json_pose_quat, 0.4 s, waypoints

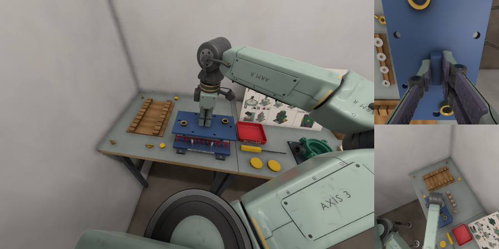R 596 0 155, 0 0 -100, -100 -1 0, 14. Base. Camera 235 13 519, 66 11 -74, 16 -99 0
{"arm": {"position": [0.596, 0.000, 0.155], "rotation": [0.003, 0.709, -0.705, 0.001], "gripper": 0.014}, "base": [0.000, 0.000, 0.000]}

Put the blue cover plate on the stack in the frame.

{"arm": {"position": [0.596, 0.000, 0.148], "rotation": [0.002, 0.709, -0.705, 0.001], "gripper": 0.000}}
